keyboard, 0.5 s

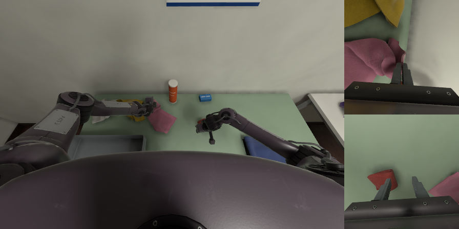R 196 722 262, -3 99 17, -98 0 -19, 50. L -158 749 510, -1 66 75, 0 -75 66, 3. Base. Head 0 62. Camera 854, 0 88 47, 100 0 0

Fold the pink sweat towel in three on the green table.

R> a14 r8 w14 k2 q14 l1 x8 L> d1 r15 s12 e1 z37
